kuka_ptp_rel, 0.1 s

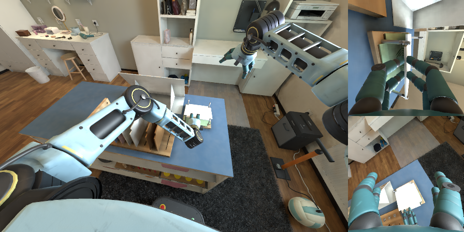R joints 103 12 -92 49 -103 67 -24, 732 -100 1156, 62 4 -79, -33 -89 -30, 112, tips 19 -66 131, 19 66 131, -19 66 131, -19 -66 131. L joints 85 0 -136 81 -162 72 132, 603 36 863, 91 10 -41, 41 3 91, 0, tips 19 6 131, 19 -8 132, -19 -7 131, -19 7 130. Torso joints 723. Base. Head 17 50. Camera 129 22 1425, 62 19 -76, 29 -96 0

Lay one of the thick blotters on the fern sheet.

L: PTP_REL {A1 -0.86, A2 -0.17, A3 -0.20, A4 -0.69, A5 -0.51, A6 -0.04, A7 0.30}
